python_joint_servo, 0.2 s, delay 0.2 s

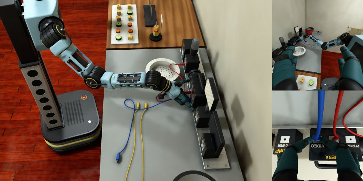R joints 32 26 27 71 22 -58 -109, 632 -591 933, 78 -25 -57, 30 95 -1, 14, tips 19 -18 131, 19 12 130, -19 91 116, -19 -91 116. L joints 57 28 -16 99 -61 88 -117, 428 67 1240, -18 -96 -22, -98 16 11, 112, tips 19 66 131, 19 -66 131, -19 -66 131, -19 66 131. Torso joints 674. Base. Camera 150 -1308 1981, 18 61 -77, 96 -29 0
right.servo_j([0.565, 0.456, 0.467, 1.238, 0.377, -1.012, -1.905])
right.gripper.move(0.014)
right.move_thumb(0.019, -0.018, 0.131)
right.move_index(0.019, 0.012, 0.130)
right.move_middle(-0.019, 0.091, 0.116)
right.move_ring(-0.019, -0.091, 0.116)
left.servo_j([1.001, 0.490, -0.272, 1.724, -1.069, 1.543, -2.047])
left.gripper.move(0.112)
left.move_thumb(0.019, 0.066, 0.131)
left.move_index(0.019, -0.066, 0.131)
left.move_middle(-0.019, -0.066, 0.131)
left.move_ring(-0.019, 0.066, 0.131)
torso.move(0.674)
base.move(0.000, 0.000, 0.000)

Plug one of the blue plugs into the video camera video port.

right.servo_j([0.615, 0.463, 0.447, 1.147, 0.383, -0.951, -1.929])
right.gripper.move(0.000)
right.move_thumb(0.019, 0.009, 0.118)
right.move_index(0.019, -0.028, 0.099)
right.move_middle(-0.019, 0.092, 0.116)
left.servo_j([1.004, 0.486, -0.276, 1.713, -1.071, 1.545, -2.052])
base.move(0.000, 0.000, 0.001)
